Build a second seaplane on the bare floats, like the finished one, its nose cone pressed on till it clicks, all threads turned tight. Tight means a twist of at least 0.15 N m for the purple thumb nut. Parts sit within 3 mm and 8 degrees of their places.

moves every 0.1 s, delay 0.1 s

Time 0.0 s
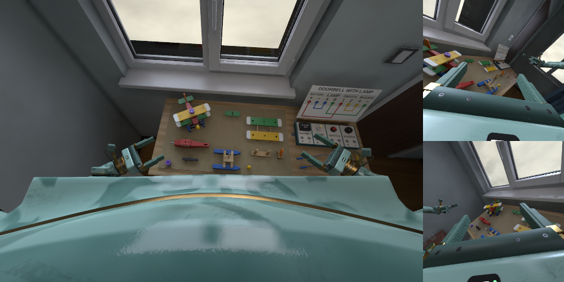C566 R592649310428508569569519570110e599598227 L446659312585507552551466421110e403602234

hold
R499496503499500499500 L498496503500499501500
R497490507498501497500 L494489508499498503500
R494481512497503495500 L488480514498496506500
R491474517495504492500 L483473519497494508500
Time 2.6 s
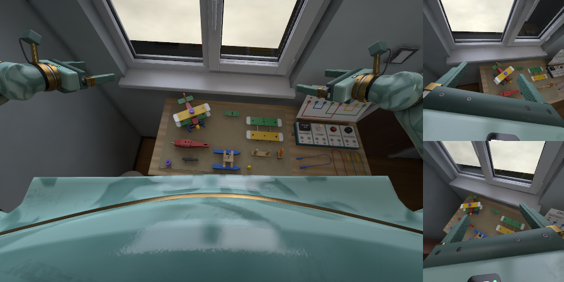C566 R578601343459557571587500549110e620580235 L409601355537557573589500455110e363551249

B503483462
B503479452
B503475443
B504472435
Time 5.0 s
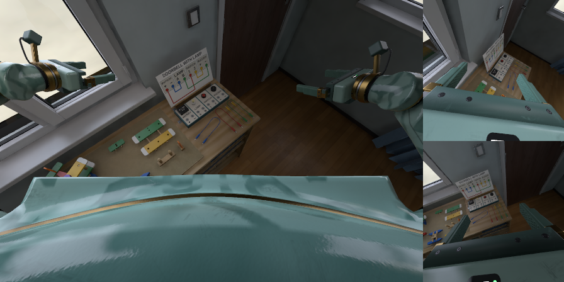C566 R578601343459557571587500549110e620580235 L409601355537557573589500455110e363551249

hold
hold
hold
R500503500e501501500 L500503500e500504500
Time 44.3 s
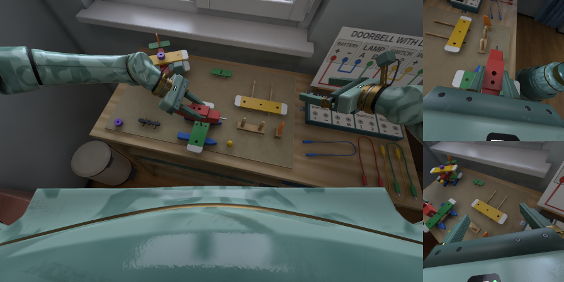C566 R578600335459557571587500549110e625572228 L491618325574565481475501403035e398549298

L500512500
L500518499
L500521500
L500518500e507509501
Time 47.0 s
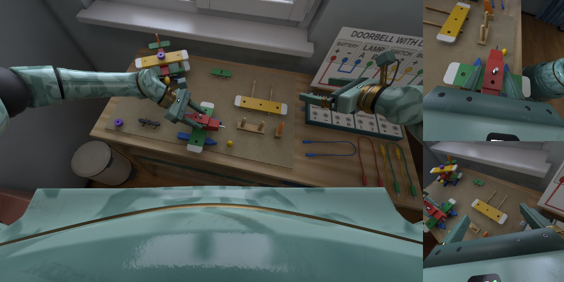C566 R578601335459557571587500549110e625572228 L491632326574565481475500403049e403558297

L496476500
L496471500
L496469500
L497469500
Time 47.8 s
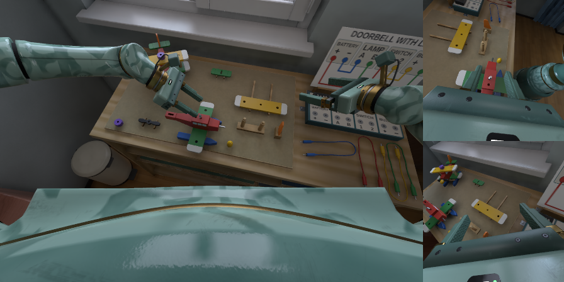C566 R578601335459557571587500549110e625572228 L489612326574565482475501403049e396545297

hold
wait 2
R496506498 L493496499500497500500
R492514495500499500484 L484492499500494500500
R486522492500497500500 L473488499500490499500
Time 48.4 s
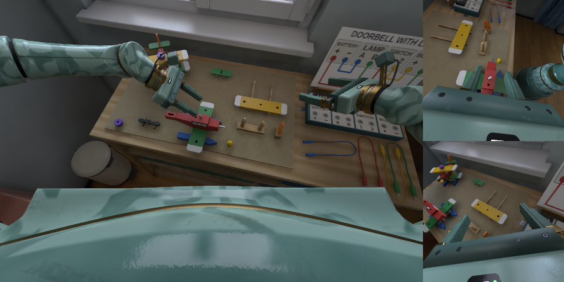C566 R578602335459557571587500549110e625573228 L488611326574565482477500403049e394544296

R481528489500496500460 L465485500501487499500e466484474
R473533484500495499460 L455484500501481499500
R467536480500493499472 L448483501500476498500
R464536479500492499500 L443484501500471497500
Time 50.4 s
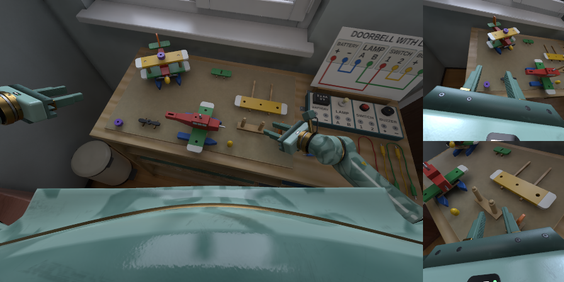C566 R552637320449558563577499563038e611590222 L401595328535557574590500457049e360537224

R492507509
R489510513
R488510513
R490508511
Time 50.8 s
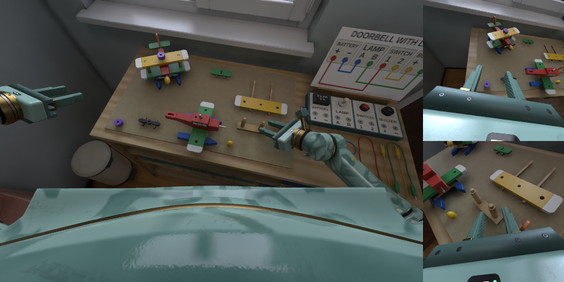C566 R549640325449558563577499563038e608593225 L401595328535557574590500457049e360537224

R493506508
hold
R499500501500499500500
hold
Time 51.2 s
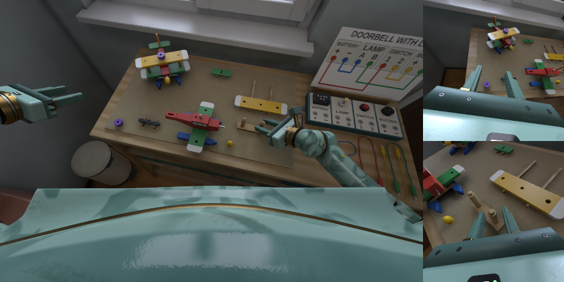C566 R546642327449558563577499563038e604596229 L401595328535557574590500457049e360537224

R500500500500500500463
hold
hold
hold
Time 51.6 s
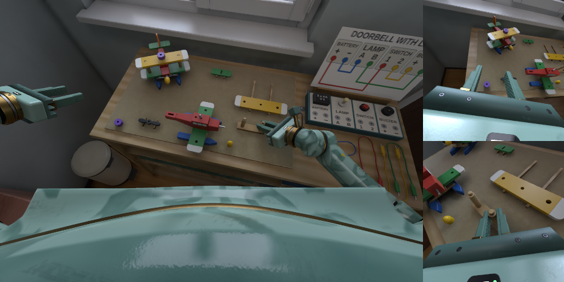C566 R546642327448558563577499564015e604595229 L401595328535557574590500457049e360537224

hold
hold
R500491499
R500480500
R497469500500498500500
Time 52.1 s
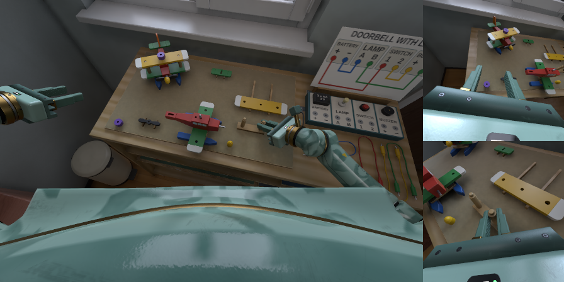C566 R546640327448558563577499564015e604595229 L401595328535557574590500457049e360537224

R493462501500495500500
R483456505500491500500
R472455508500487500500
R456468512500483500500
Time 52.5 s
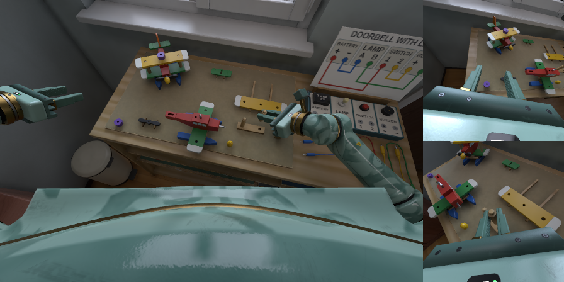C566 R541623329443558558571499571015e609592233 L401595328535557574590500457049e360537224

R445486515500481501500
R439496518500480501500
R438499518499480500500
R438501518500480500500
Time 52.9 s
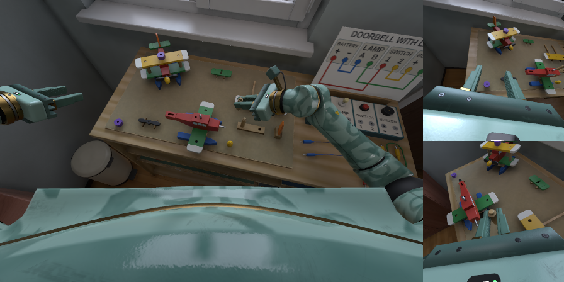C566 R518617336429558540549500587015e602593254 L401595328535557574590500457049e360537224

R441504517500481500500
R454514513500484501500
R467524509500487501500
R481525505500492500500
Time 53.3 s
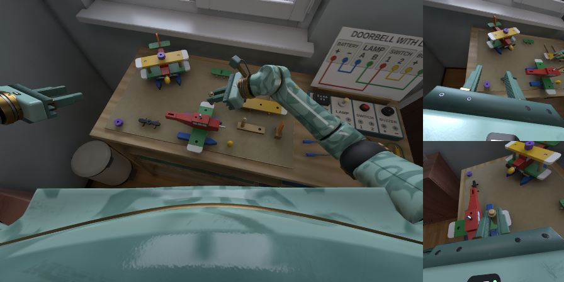C566 R496621343421558519524501597015e586591274 L401596328535557574590500457049e360537223

R491520502500496500500
R497512500
R499505499
hold
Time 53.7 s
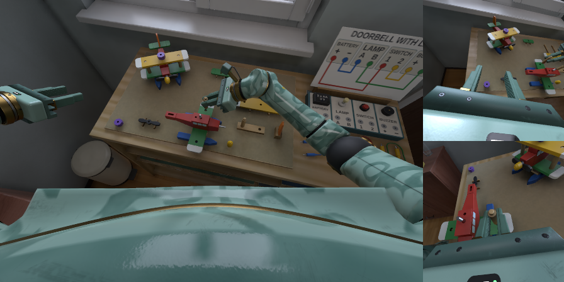C566 R492628344420558515519501598015e579592278 L401595328535557574590500457049e360537224

hold
R500500500
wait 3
R500500500
R500502500
R500504500
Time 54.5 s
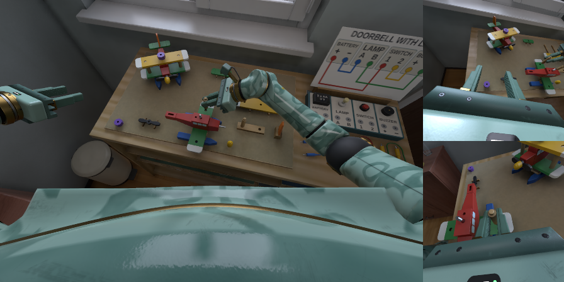C566 R492629344420558515519501598015e578592278 L401595328535557574590500457049e360537224

R499505500e495503497
R499504500
R499503499501499500500
R500503500
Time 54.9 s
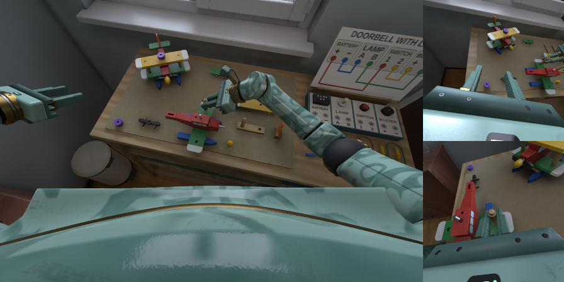C566 R491631344420558515519501598015e577593277 L401596328535557574590500457049e360537224

R501503500500500500500
R501503500
R500503500
R500502500
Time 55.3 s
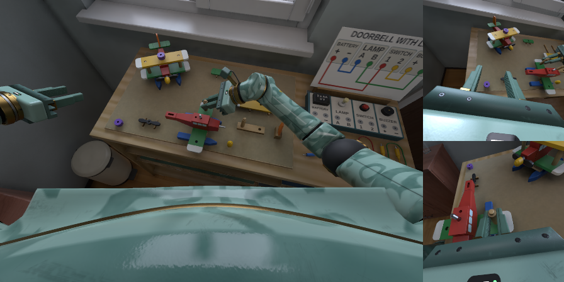C566 R491633344420558515518500598015e577593277 L401596328535557574590500457049e360537224

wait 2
R500500500
R500501500
R500502499
R500501499500500500515
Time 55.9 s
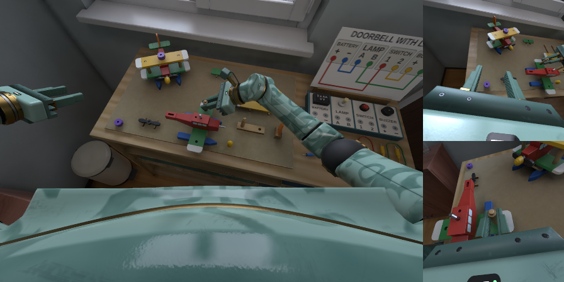C566 R491633344420558515518500598015e576593277 L401596328535557574590500457049e360537224

R500500500
hold
R500500500
R501499499
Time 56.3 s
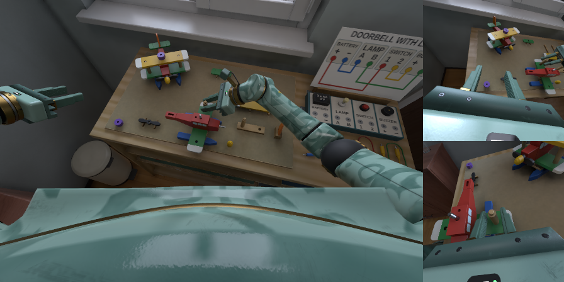C566 R491634344420558515518501598030e576593277 L401596328535557574590500457049e360537224

R507495498
R514489497
R517479497
R515470497
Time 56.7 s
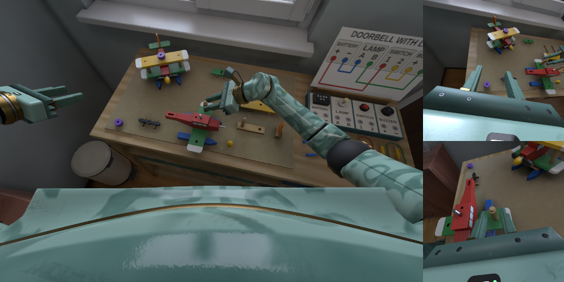C566 R495631343420558515518500598030e579593276 L401596328535557574590500457049e360537224

R509464498
R503462498
R500469499
R500479500
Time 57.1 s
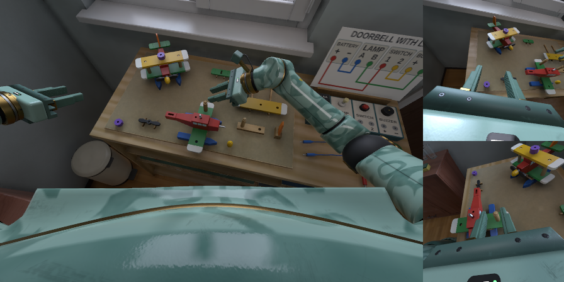C566 R498616342420558515519500598030e587589277 L401596328535557574590500457049e360537224

R500489500
R500495500
hold
hold
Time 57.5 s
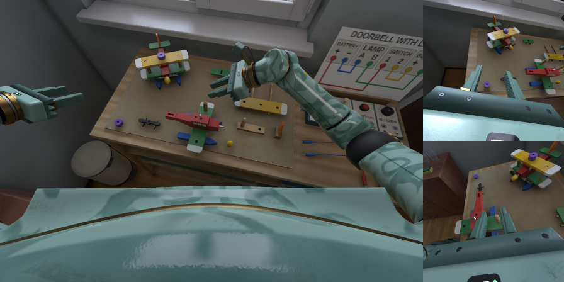C566 R498611342420558515518500598030e588587279 L401596328535557574590500457049e360537224

hold
R506505497
R513511495500500500503
R524516492e513506483
R532518489500500500505
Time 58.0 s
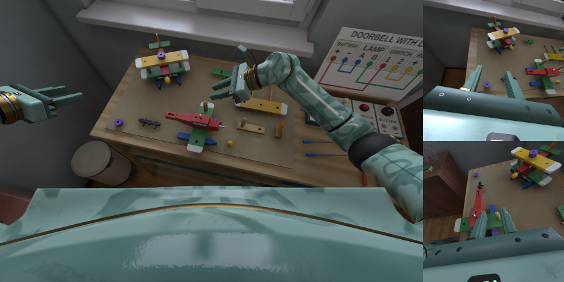C566 R501614341420558515518500598033e590587277 L401596328535557574590500457049e360537224

R543518485
R549516483
R551518482
R549522484
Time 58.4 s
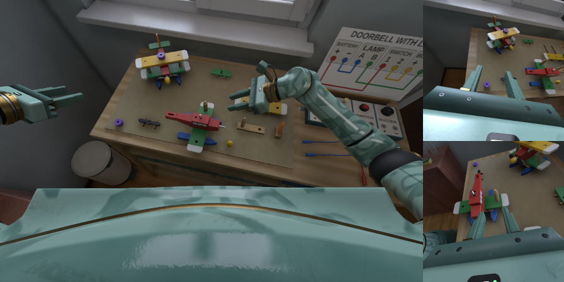C566 R518621335420558515518500598038e600588266 L401596328535557574590500457049e360537224

R537526488
R526529491
R516524494
R510517496
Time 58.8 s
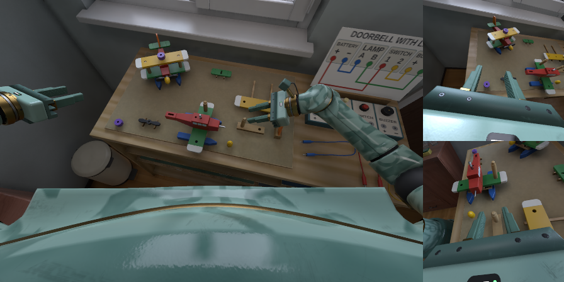C566 R534632330420558515518500598038e608587257 L401596328535557574590500457049e360537224

R505509498
hold
R500500500
hold
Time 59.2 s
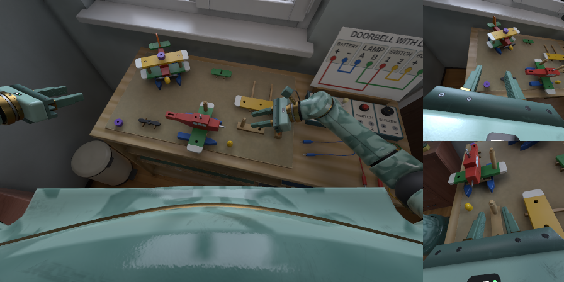C566 R537637329420558515518500598038e608588256 L401596328535557574590500457049e360537224

R500500500
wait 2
R494503501
R487507502
R483510502
R483510503
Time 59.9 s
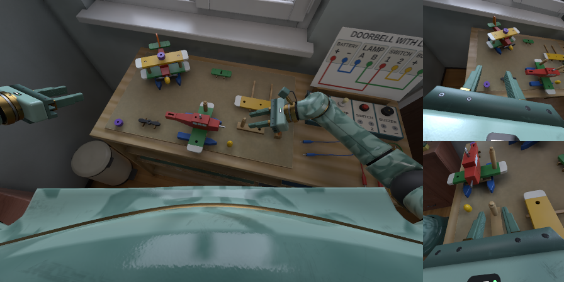C566 R534638329420558515518500598038e606589257 L401596328535557574590500457049e360537224

R485508502
R490506501
R495503501501500500500
hold
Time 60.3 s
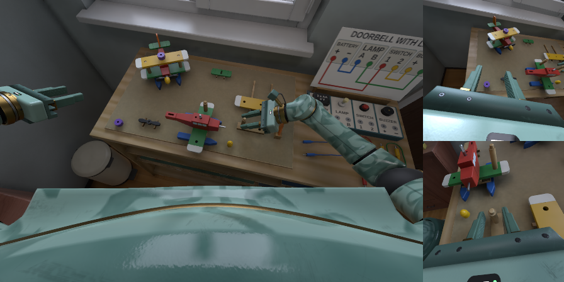C566 R528642330420558515518501598038e601592259 L401596328535557574590500457049e360537224

hold
R500500499500500500462
hold
hold
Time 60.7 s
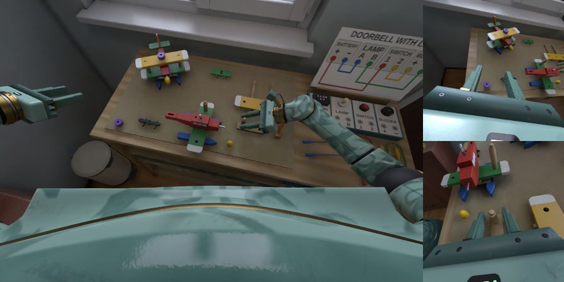C566 R528642330420558515518500598036e601592259 L401596328535557574590500457049e360537224

hold
hold
hold
R500491500e501500499
R500482500e505498499
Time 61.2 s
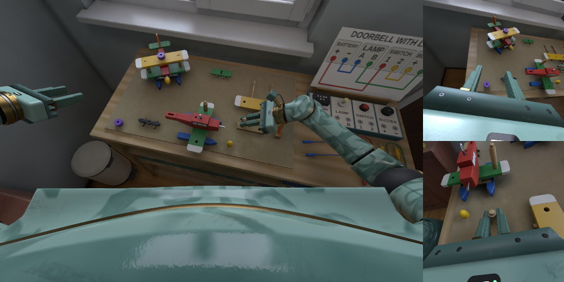C566 R528642330420558515518500598015e601592259 L401596328535557574590500457049e360537224

R498472499 L500499499
R495465497
R489457494
R481454490
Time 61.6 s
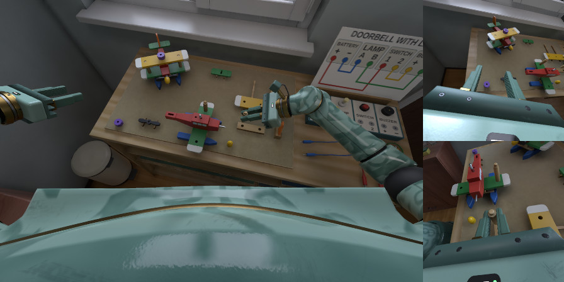C566 R526629330420558515518500598015e604589258 L401595328535557574590500457049e360537223

R467468483
R454483478
R447493475e476517502
R446498474e471520500
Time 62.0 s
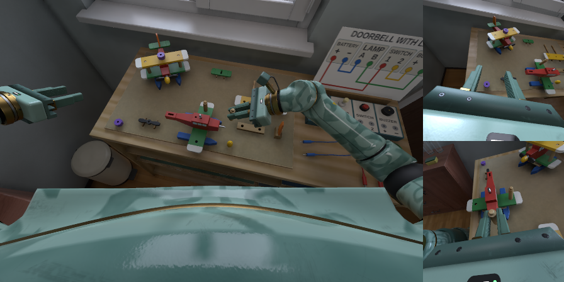C566 R511617322420558515518500598015e604589260 L401595328535557574590500457049e360537223

R447502474
R450505476
R461515481
R473523487
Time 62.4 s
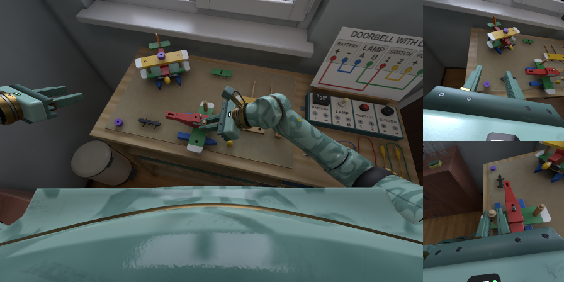C566 R489619312420558515518500598015e591597261 L401595328535557574590500457049e360537223

R485524492
R494518496
R498510499
hold
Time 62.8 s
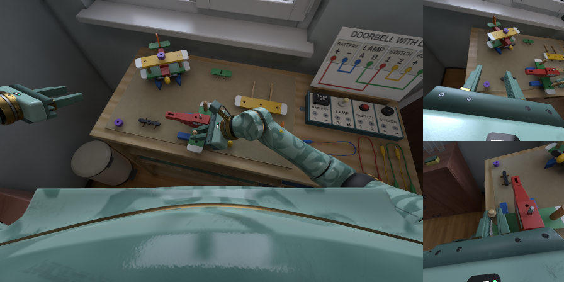C566 R483628310420558515518500598015e585601258 L401595328535557574590500457049e360537223

R500501500
hold
hold
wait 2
R501502500
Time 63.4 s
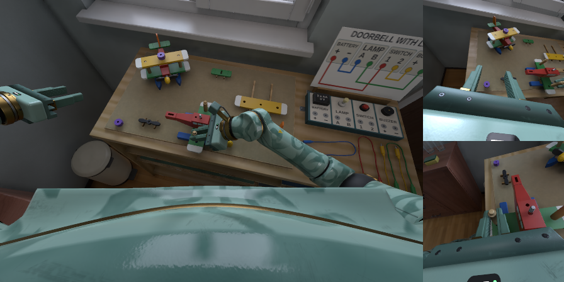C566 R483629310420558515518500598015e584601258 L401595328535557574590500457049e360537223

R501504500
R500505499
R500504499
R500504500
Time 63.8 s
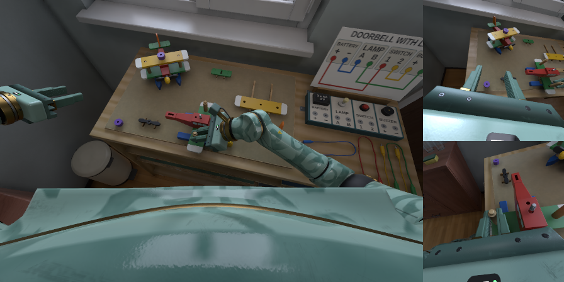C566 R483630310420558515518500598015e584601257 L401595328535557574590500457049e360537223

R500504500
R500503500
R500503500
R500503500
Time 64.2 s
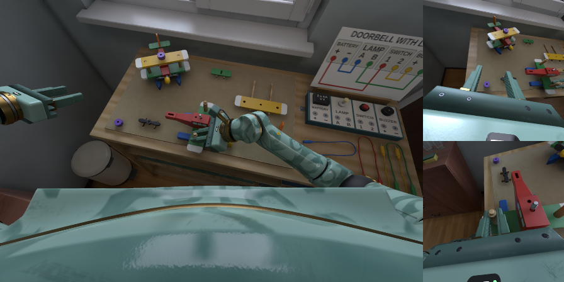C566 R483632310420558515518500598015e584601257 L401595328535557574590500457049e360537223

hold
hold
R501500500
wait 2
R500500500
R500501500
